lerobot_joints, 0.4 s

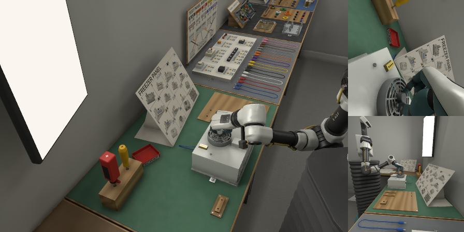R joints -11 18 126 -20 -85 12, 346 -394 128, -9 -46 -88, 96 -28 5, 10, tips 12 28 124, 15 61 125, 7 45 63, -10 43 56, -22 42 51. Torso joints 448. Base. Camera 537 440 927, -1 -76 -64, -100 4 -3
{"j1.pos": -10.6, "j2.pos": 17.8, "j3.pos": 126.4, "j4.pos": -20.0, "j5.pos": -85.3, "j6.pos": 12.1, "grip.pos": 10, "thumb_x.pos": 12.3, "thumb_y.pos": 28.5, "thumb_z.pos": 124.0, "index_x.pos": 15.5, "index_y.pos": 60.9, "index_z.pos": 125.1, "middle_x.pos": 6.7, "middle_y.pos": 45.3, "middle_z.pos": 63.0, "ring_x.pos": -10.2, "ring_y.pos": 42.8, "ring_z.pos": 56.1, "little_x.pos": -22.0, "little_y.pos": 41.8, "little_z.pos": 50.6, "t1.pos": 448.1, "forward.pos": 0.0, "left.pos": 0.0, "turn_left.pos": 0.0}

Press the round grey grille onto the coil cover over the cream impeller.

{"j1.pos": -10.5, "j2.pos": 18.7, "j3.pos": 127.3, "j4.pos": -18.6, "j5.pos": -86.4, "j6.pos": 12.0, "grip.pos": 0, "thumb_x.pos": 14.1, "thumb_y.pos": 39.1, "thumb_z.pos": 121.1, "index_x.pos": 17.0, "index_y.pos": 51.2, "index_z.pos": 122.3, "middle_x.pos": 6.7, "middle_y.pos": 45.3, "middle_z.pos": 62.0, "ring_x.pos": -10.2, "ring_y.pos": 42.9, "ring_z.pos": 56.0, "little_x.pos": -21.6, "little_y.pos": 41.9, "little_z.pos": 50.4, "t1.pos": 448.1, "forward.pos": -0.1, "left.pos": 0.0, "turn_left.pos": 0.0}
